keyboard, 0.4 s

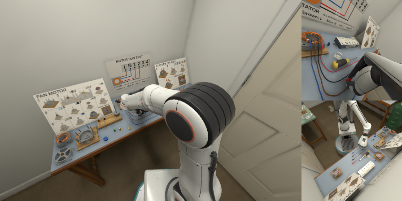R -70 629 538, 2 100 3, 47 -4 88, 0, tips 21 49 177, 23 77 179, 9 62 94, -14 58 84, -30 58 76. Base. Head -1 42. Camera 664, 0 67 74, 100 0 0

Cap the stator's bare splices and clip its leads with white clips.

> d56 r31 w45 q9 middle 0 1 -5 ring 0 2 -4 little -1 2 -4
